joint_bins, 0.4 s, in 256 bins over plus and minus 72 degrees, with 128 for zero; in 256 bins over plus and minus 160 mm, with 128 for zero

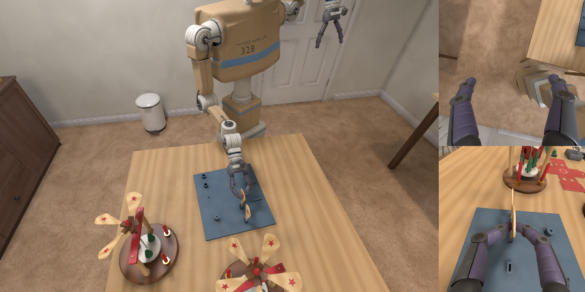R joints 6 4 5 81 18 -34 91, 515 -443 96, 74 -37 -57, -41 -91 6, 0, tips 0 -6 145, 0 8 146. L joints 6 136 26 143 -46 30 -109, 290 302 459, 33 -11 -94, -23 -97 3, 126, tips 0 75 146, 0 -74 147. Torso joints 599. Base. Camera 882 -809 920, -57 40 -71, 61 80 -3

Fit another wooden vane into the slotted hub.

117 139 123 154 136 106 111 0 128 128 128 128 128 128 128 128 128 128 128 128 128 255 128 128 128 128 128 128 128 128 128 128
